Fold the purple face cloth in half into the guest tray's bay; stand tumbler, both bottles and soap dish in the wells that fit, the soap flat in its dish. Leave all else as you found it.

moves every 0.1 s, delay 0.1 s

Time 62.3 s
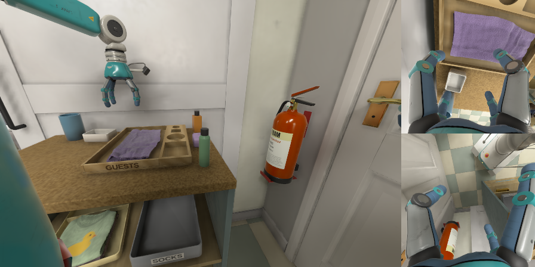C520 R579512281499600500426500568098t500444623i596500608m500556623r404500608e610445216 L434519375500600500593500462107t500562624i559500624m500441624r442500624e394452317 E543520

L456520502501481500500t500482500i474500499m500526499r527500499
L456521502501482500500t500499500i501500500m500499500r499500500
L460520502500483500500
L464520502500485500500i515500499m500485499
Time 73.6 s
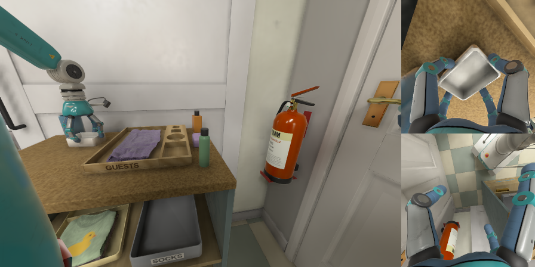C520 R579512281499600500426500568098t500444623i596500608m500556623r404500608e610445216 L400547366500600500600500505092t500552623i539500623m500447623r460500623e389449309 E543520

Lt500478497i472500491m500532495r528500491
hold
hold
L501487499500501500500
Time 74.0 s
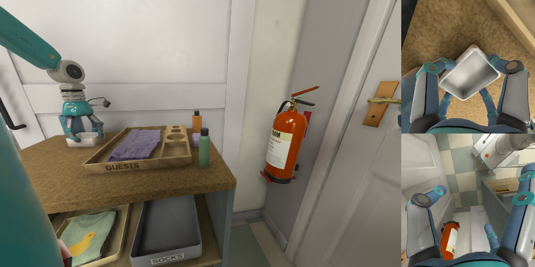C520 R579512281499600500426500568098t500444623i596500608m500556623r404500608e610445216 L400547366501600500600499505090t500551623i538500623m500448623r462500623e389449309 E543520

L504476498500502500500
L516471495500508500500
L528473491500514500500
L536480490500517500500
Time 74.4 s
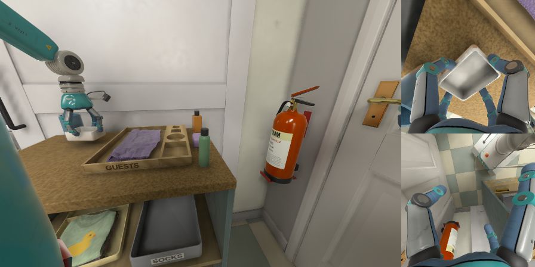C520 R579512281499600500426500568098t500444623i596500608m500556623r404500608e610445216 L403540366500600500600500499090t500551623i538500623m500448623r462500623e389446306 E543520

L538488489500518500500
L538494489500519500500
L538497489500518500500
L539498489500518500500
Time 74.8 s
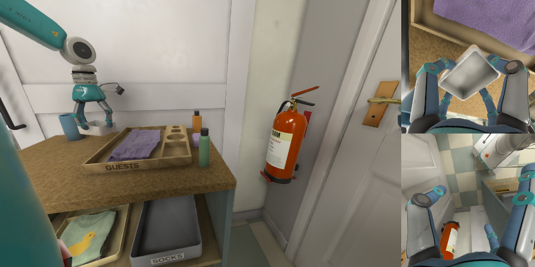C520 R579512281499600500426500568098t500444623i596500608m500556623r404500608e610445216 L419534361500600500596500473090t500551623i538500623m500448623r462500623e389445305 E543520

L539498489500519500500
L538498489500519499500
L538499489500518499500
L538499488500518500500
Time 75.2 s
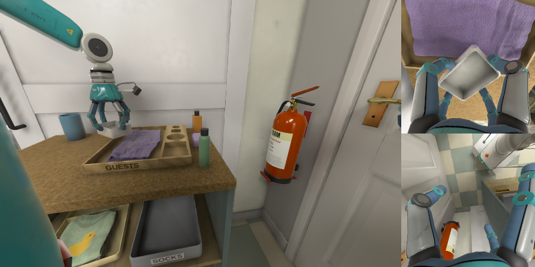C520 R579512281499600500426500568098t500444623i596500608m500556623r404500608e610445216 L436534357500600500585500447090t500551623i538500623m500448623r462500623e390447309 E543520

L539499489500519500500i473499491r527499491
L539498489500519500500i473499491r527499491
L539498489500519500500i473499491r527499491
L538498489500518500500i473498491r527498491
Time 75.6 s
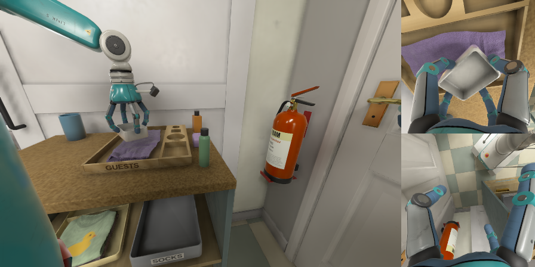C520 R579512281499600500426500568098t500444623i596500608m500556623r404500608e610445216 L453534352500600500567500426090t500551623i538500623m500448623r462500623e394452318 E543520

L538499489500518500500i473498491r527498491
L539499489500519500500i473498491r527498491
L539499489500519499500i473498491r527498491e526516524
L538500489500518499500i473498491r527498491e527514522
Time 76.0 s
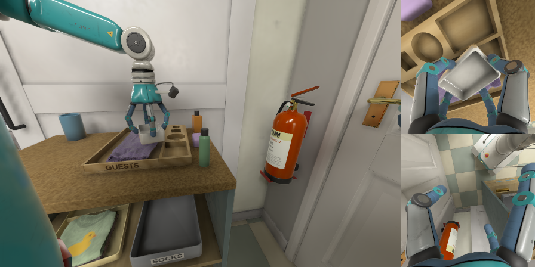C520 R579512281499600500426500568098t500444623i596500608m500556623r404500608e610445216 L470534347500600500544500410090t500551623i538500623m500448623r462500623e402460328 E543520

L536502490500517500500i473498491r527498491e528514521
L527506492500513500500i473498491r527498491
L517508495500509500500i473498491r527498491
L508506497i473498491r527498491
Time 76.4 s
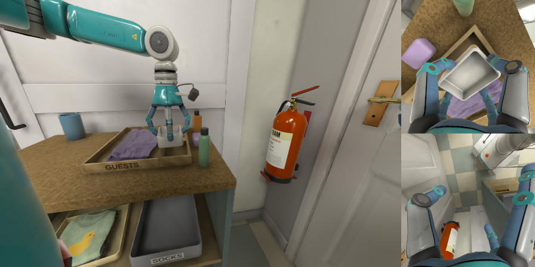C520 R579512281499600500426500568098t500444623i596500608m500556623r404500608e610445216 L484536343500600500521500402090t500551623i538500623m500448623r462500623e413466337 E543520

L502501498i473498491r527498491
Li473498491r527498491
Li473498491r527498491
Li473498491r527498491
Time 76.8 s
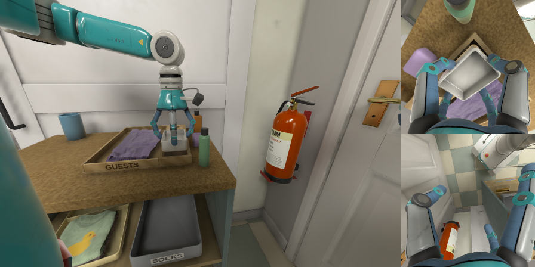C520 R579512281499600500426500568098t500444623i596500608m500556623r404500608e610445216 L487538343500600500517500402090t500551623i538500623m500448623r462500623e416468338 E543520

L500501499i473498491r527498491
L500503498500501500500i473497491r527497491
L500504498i473497491r527497491
L500504498i473497491r527497491
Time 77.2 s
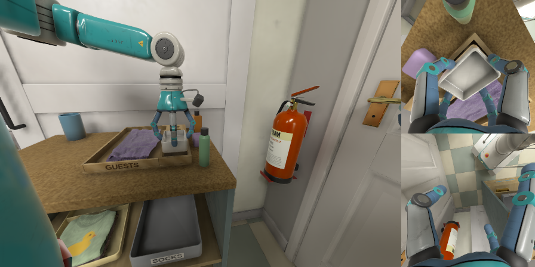C520 R579512281499600500426500568098t500444623i596500608m500556623r404500608e610445216 L487539342500600500517500401090t500551623i538500623m500448623r462500623e416468338 E543520

L500504499i473497491r527497491
L499503500i473497491r527497491
L499504500i473497491r527497491
L500504499i473497491r527497491
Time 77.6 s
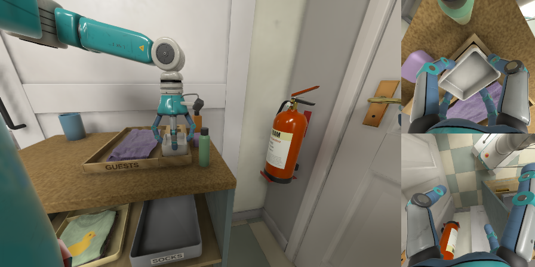C520 R579512281499600500426500568098t500444623i596500608m500556623r404500608e610445216 L487541342500600500517500401090t500551623i538500623m500448623r462500623e416469339 E543520

L500504499i473497491r527497491
L499504499i473497491r527497491
L499504499i473497491r527497491
L500504499i473497491r527497491
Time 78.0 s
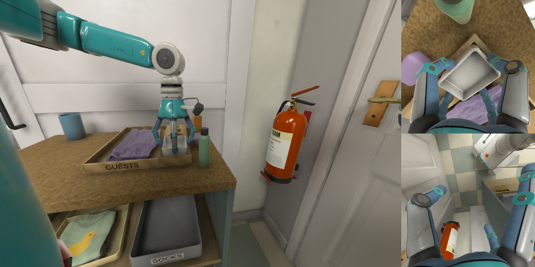C520 R579512281499600500426500568098t500444623i596500608m500556623r404500608e610445216 L487543342500600500517500401090t500551623i538500623m500448623r462500623e416470339 E543520

L500503500i473497491r527497491
Li473497491r527497491
Li473497491r527496491
Li473496491r527496491
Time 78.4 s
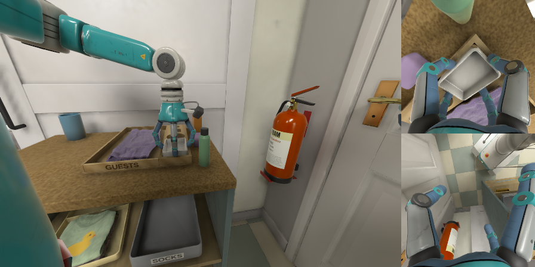C520 R579512281499600500426500568098t500444623i596500608m500556623r404500608e610445216 L487545342500600500517500401090t500551623i538500623m500448623r462500623e417471339 E543520

Li473496491r527496491
Lt500487499i483498496m500519499r517498496
Lt500498500i497500500m500503500r503500500
Lt500501500i501500500m500499500r499500500
Lt500502500i502500500m500497500r498500500
L500499499t500503500i503500500m500497500r497500500
Lt500506500i509500500m500494500r492500500
Lt500511500i524500500m500489500r479500500
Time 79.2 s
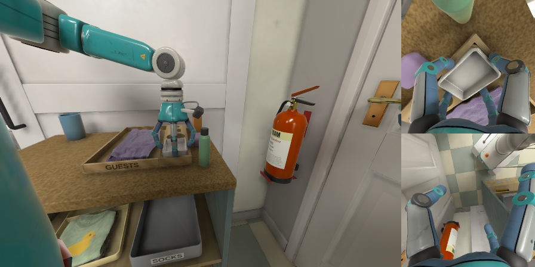C520 R579512281499600500426500568098t500444623i596500608m500556623r404500608e610445216 L487545342500600500517500401095t500554623i540500623m500445623r459500623e417471339 E543520

Lt500507500i527500499m500492500r481500500
Lt500502500i517500499m500497500r487500499
Lt500498500i504500499m500503500r495500499
Li497500500m500503500
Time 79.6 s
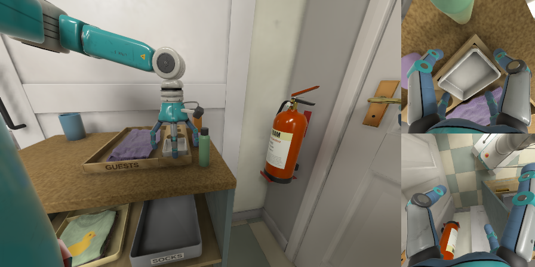C520 R579512281499600500426500568098t500444623i596500608m500556623r404500608e610445216 L487545342500600500517500401112t500562623i564500623m500436623r441500624e417471339 E543520

hold
L500496502
L501489508500499500500
L504482518t500494500i493500500m500506500r507500500
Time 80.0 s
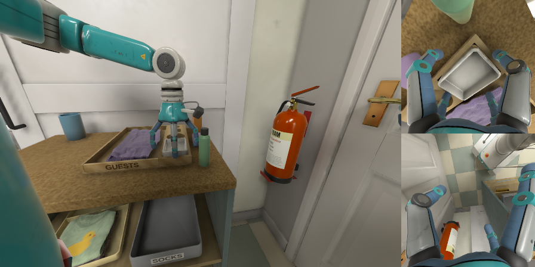C520 R579512281499600500426500568098t500444623i596500608m500556623r404500608e610445216 L487545342500600500517500401108t500561623i561500623m500439623r440500623e417471339 E543520

L507479531500498500500t500489500i488500500m500512500r512500500
L510479541500497500500i488500500m500512500r512500500
L511479547500496500500t500492500i488500500m500512500r512500500
L512480549500496500500t500495500i488500500m500512500r512500500
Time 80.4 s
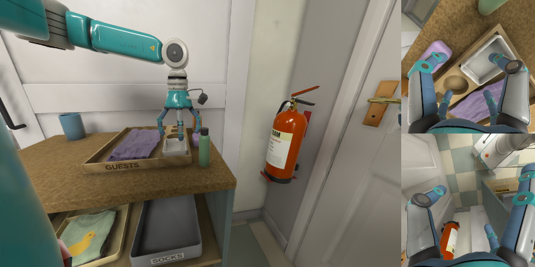C520 R579512281499600500426500568098t500444623i596500608m500556623r404500608e610445216 L490537355500600500520500402090t500552623i552500623m500448623r449500623e420470340 E543520

L512480549500496500500t500496500i488500500m500512500r511500500
L512480549501497500500t500495500i495500500m500505500r505500500
L512480550501496500500t500493500i495500500m500505500r504500500
L511482549501496500500
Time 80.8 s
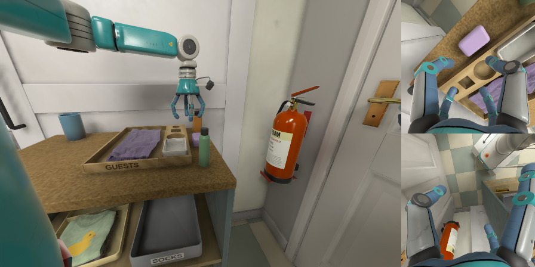C520 R579512281499600500426500568098t500444623i596500608m500556623r404500608e610445216 L495529376500600499525499403073t500546623i540500623m500460623r460500623e430471344 E543520

L510485545500497500500t500497500i492500499m500508499r508500499
L508490538500497500500t500499500i499500500m500502500r502500500
L506497527501497500500t500496499i495500499m500505499r505500499
L503502516t500488498i487500497m500513497r513500497
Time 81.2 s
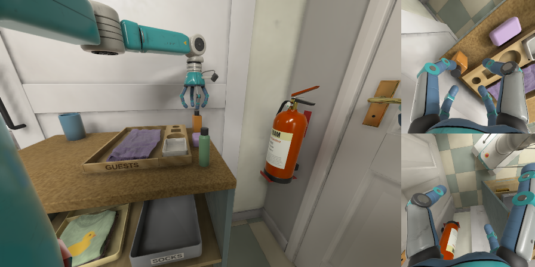C520 R579512281499600500426500568098t500444623i596500608m500556623r404500608e610445216 L500523396500600499530499405063t500541623i535500623m500465623r465500623e447472346 E543520

L500501507t500499500i501500500m500499500r499500500
Lt500500501i505500501m500495501r495500501
hold
Li505500501r495500501
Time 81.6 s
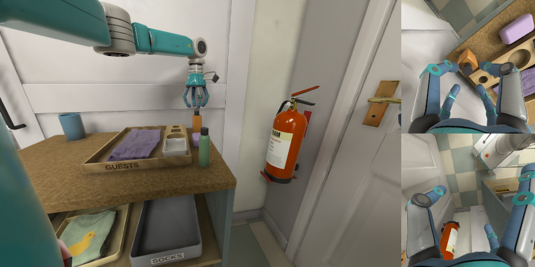C520 R579512281499600500426500568098t500444623i596500608m500556623r404500608e610445216 L501524400500600500531500405055t500536623i532500622m500468622r468500622e452473346 E543520

hold
L499499499
L499502499t500495500i495500500m500505500r505500500
L500509500500502499500
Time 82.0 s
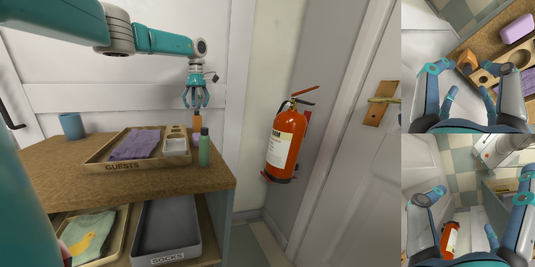C520 R579512281499600500426500568098t500444623i596500608m500556623r404500608e610445216 L501524400500600500531500405061t500537623i537500623m500463623r463500623e451473347 E543520

L501516501500503499500t500495500i495500500m500505500r505500500
L500520501t500497499i497500499m500504499r503500499
L499520500t500493499i491500498m500509498r509500498
L499519499t500495500i495500500m500505500r505500500
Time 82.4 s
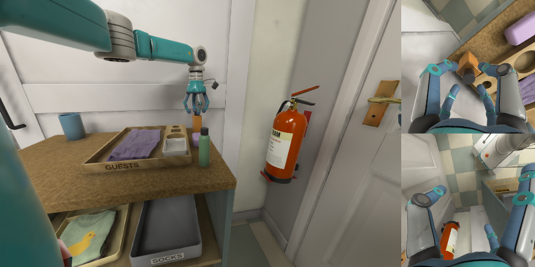C520 R579512281499600500426500568098t500444623i596500608m500556623r404500608e610445216 L501532401501600500529500404049t500531623i532500623m500468623r468500623e452476347 E543520

L500513499t500496499i495500499m500506499r505500499
L500506499t500500501i501500501m500499501r499500501
Lt500497499i496500499m500504499r504500499
Lt500492498i490500497m500510497r510500497
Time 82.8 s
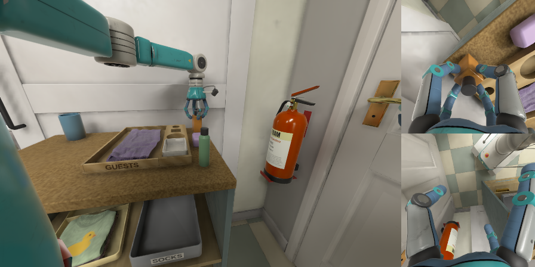C520 R579512281499600500426500568098t500444623i596500608m500556623r404500608e610445216 L501537400501600500529500404040t500527623i527500622m500473622r473500622e452479347 E543520

Lt500490497i487500496m500513496r513500496
Lt500488495i483500493m500517493r517500493
hold
hold
L499489499
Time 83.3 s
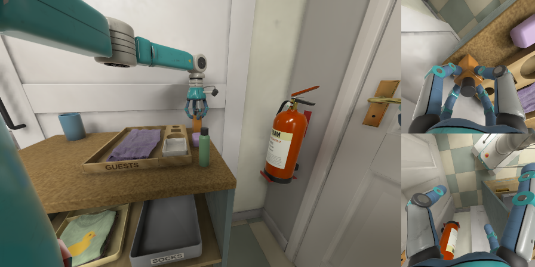C520 R579512281499600500426500568098t500444623i596500608m500556623r404500608e610445216 L501537400501600500529500404031t500523622i523500621m500478621r478500621e452479347 E543520

L497479498501501500500
L490471492501502500500
L480470484500503500500
L470477477500505500500
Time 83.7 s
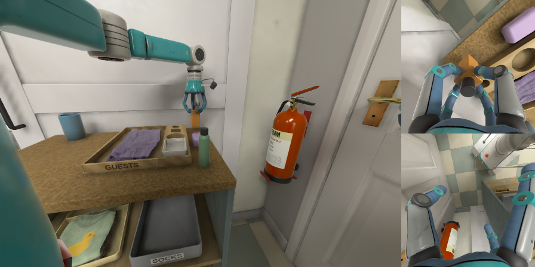C520 R579512281499600500426500568098t500444623i596500608m500556623r404500608e609445216 L498529398500600501527500404031t500523622i523500621m500478621r478500621e448476347 E543520

L464488472500506500500e450486492
L464497471499506500500e453487489
L468502474499505500500
L479507482500503500500
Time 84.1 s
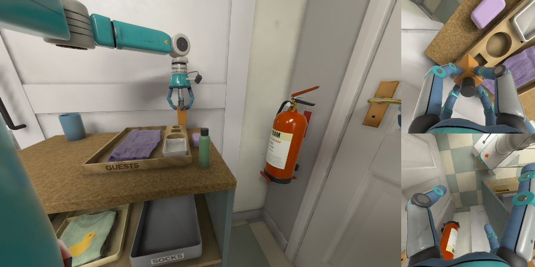C520 R579512281499600500426500568098t500444623i596500608m500556623r404500608e610445216 L484525387501600500519500402031t500523622i523500621m500478621r478500621e428470343 E543520

L488508490500502500500
L495505496
hold
hold
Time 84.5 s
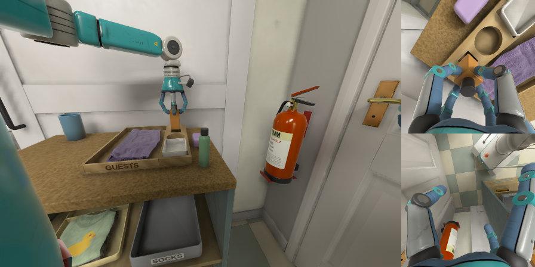C520 R579512281499600500426500568098t500444623i596500608m500556623r404500608e610445216 L480528384501600500516500401031t500523622i523500621m500478621r478500621e420469340 E543520

hold
L500500499
L500503499500501500500
L500505500
L500504500
